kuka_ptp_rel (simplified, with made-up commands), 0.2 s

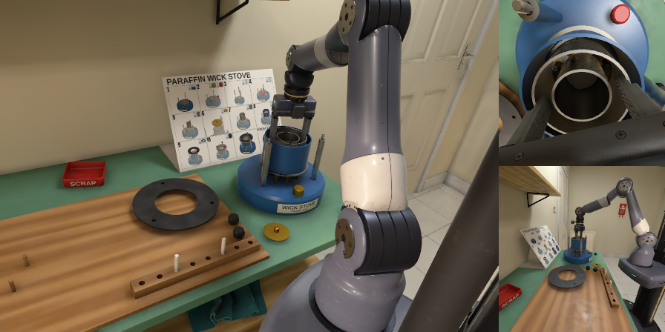R joints 39 37 75 0 68 -1, 443 -313 184, 0 0 -100, -63 -78 0, 81. Torso joints 497. Base. Camera -44 524 650, 51 -69 -51, -77 -64 10

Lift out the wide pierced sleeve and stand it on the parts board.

PTP_REL {A1 0.04, A2 -1.15, A3 -1.03, A4 0.00, A5 2.18, A6 -0.03}
GRIP(83.6)
